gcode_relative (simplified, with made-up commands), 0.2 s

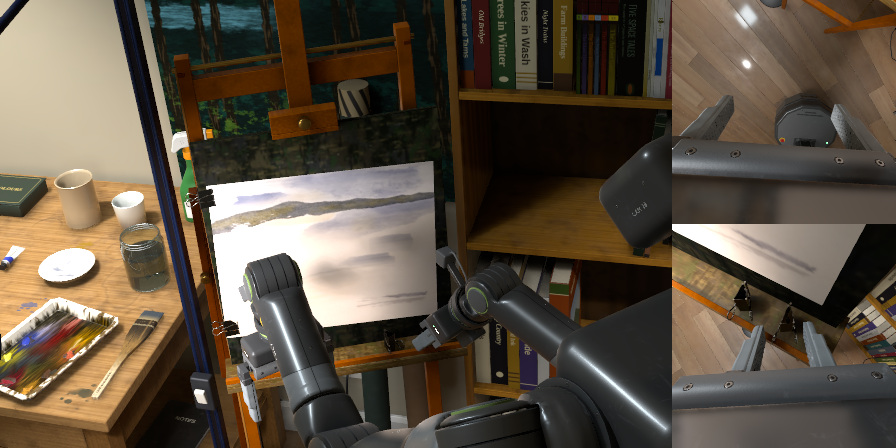R 714 -43 984, 63 18 -75, 23 -97 -4, 42. L 641 236 1048, 0 0 -100, 0 -100 0, 110. Camera -543 646 2138, 77 -33 -54, -46 -88 -10

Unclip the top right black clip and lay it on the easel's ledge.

T1 G91 G1 X-10.0 Y-5.0 Z13.7
